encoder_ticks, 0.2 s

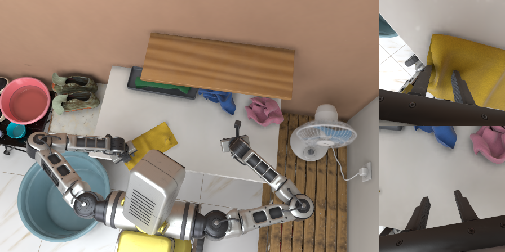R joints 83 73 -86 128 -110 69 38, 427 -249 922, 43 13 -90, 34 -94 3, 46. L joints 94 56 -124 130 -110 64 120, 310 208 794, 2 -2 -100, 67 -74 3, 38. Torso joints 372. Base. Camera -19 -168 2320, 32 7 -94, 16 -99 -2
2991,2874,1072,3500,792,2831,2481,46,3121,2688,637,3526,799,2778,3413,38,372,0,0,2048

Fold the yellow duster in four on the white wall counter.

2991,2874,1073,3500,792,2831,2482,46,3109,2702,634,3555,769,2785,3475,38,372,0,0,2048
